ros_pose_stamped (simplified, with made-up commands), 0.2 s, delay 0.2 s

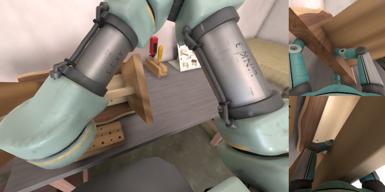R 433 43 1055, 87 1 -48, 48 0 87, 0, tips 0 -13 146, 6 -2 144, -4 -2 146. L 546 223 996, -1 -100 1, -85 1 53, 82, tips 0 0 131, 62 -39 146, -62 -37 146. Base. Head -22 41. Camera 105 -29 1295, 70 -29 -65, -38 -93 0
right_pose: {position: {x: 0.4327, y: 0.0431, z: 1.0551}, orientation: {x: 0.607, y: 0.611, z: 0.364, w: 0.354}}
right_gripper: {position: 0.0000}
right_thumb: {thumb_x: 0.0000, thumb_y: -0.0131, thumb_z: 0.1456}
right_index: {index_x: 0.0059, index_y: -0.0024, index_z: 0.1442}
right_middle: {middle_x: -0.0037, middle_y: -0.0023, middle_z: 0.1456}
left_pose: {position: {x: 0.5461, y: 0.2226, z: 0.9964}, orientation: {x: 0.615, y: -0.342, z: 0.342, w: 0.623}}
left_gripper: {position: 0.0816}
left_thumb: {thumb_x: 0.0000, thumb_y: 0.0004, thumb_z: 0.1313}
left_index: {index_x: 0.0619, index_y: -0.0395, index_z: 0.1464}
left_middle: {middle_x: -0.0623, middle_y: -0.0374, middle_z: 0.1463}
base: {forward: 0.0000, left: 0.0000, turn_left: 0.000}
head: {pan: -0.385, tilt: 0.708}

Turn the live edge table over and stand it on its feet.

right_pose: {position: {x: 0.4299, y: 0.0396, z: 1.0513}, orientation: {x: 0.610, y: 0.614, z: 0.357, w: 0.353}}
right_gripper: {position: 0.0709}
right_thumb: {thumb_x: 0.0000, thumb_y: -0.0652, thumb_z: 0.1479}
right_index: {index_x: 0.0363, index_y: 0.0173, index_z: 0.1522}
right_middle: {middle_x: -0.0341, middle_y: 0.0167, middle_z: 0.1538}
left_pose: {position: {x: 0.5466, y: 0.2247, z: 0.9959}, orientation: {x: 0.616, y: -0.345, z: 0.348, w: 0.617}}
left_gripper: {position: 0.0895}
left_thumb: {thumb_x: 0.0000, thumb_y: -0.0214, thumb_z: 0.1050}
left_index: {index_x: 0.0606, index_y: -0.0315, index_z: 0.1462}
left_middle: {middle_x: -0.0599, middle_y: -0.0336, middle_z: 0.1474}
base: {forward: 0.0001, left: 0.0000, turn_left: 0.000}
